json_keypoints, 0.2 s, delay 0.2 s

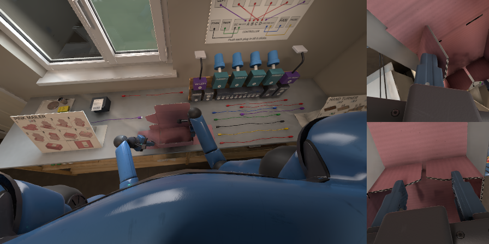R 443 -130 92, 0 0 -100, -100 3 0, 63. L 404 162 59, 12 -59 -80, 70 -52 49, 0. Base. Camera 94 -9 887, 48 -8 -88, -16 -99 0
{"right": {"points": [443.1, -129.6, 211.5, 484.5, -130.7, 91.5, 401.4, -128.4, 91.6]}, "left": {"points": [390.1, 233.4, 154.7, 411.2, 157.3, 63.7, 397.1, 167.7, 54.0]}, "base": [0.0, 0.0, 0.000]}

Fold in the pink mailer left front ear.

{"right": {"points": [442.4, -130.5, 206.2, 483.9, -131.5, 86.2, 400.5, -129.2, 86.3]}, "left": {"points": [421.1, 176.5, 156.7, 436.1, 99.8, 65.1, 424.4, 112.4, 54.9]}}
